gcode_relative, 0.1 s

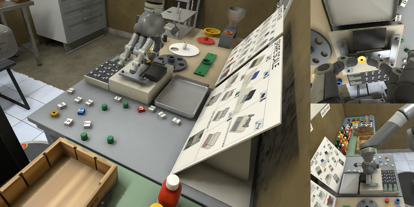R 484 443 94, -1 -10 -100, -8 -99 10, 23, tips 0 -24 158, 30 124 157, 0 22 161, -30 121 160. Camera 847 -178 470, -35 69 -63, 86 50 7

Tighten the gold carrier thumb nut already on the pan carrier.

G91 G1 X0.7 Y0.4 Z-0.4 A0.0 B0.0 C12.6 S23.2
